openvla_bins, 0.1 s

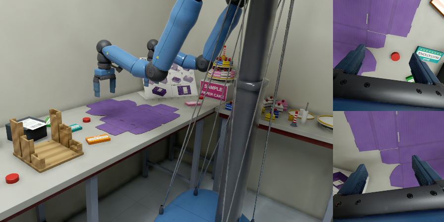R -91 -170 1635, -6 94 34, -56 24 -79, 94. L -312 -94 1363, -6 94 34, -56 24 -79, 94. Camera 559, 6 -94 -34

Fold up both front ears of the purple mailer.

128 128 128 128 128 128 146 128 128 128 128 128 128 146
